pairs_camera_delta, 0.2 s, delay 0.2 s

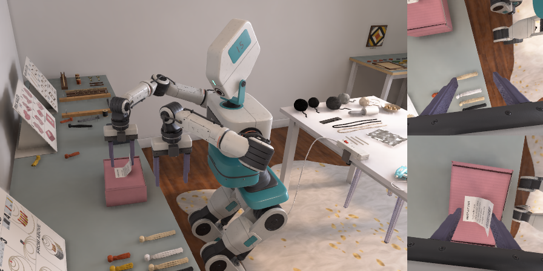R -339 113 1457, -6 89 45, 96 -7 27, 68. L -113 158 1224, -4 89 46, 96 -8 26, 88. Base. Camera 907, 4 -89 -46

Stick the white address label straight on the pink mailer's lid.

R: position x=+0 y=+0 z=+0 rotation rx=-0.1 ry=+0.0 rz=+0.0 grip=-8 | base forward=+0 left=+0 turn_left=+0.0
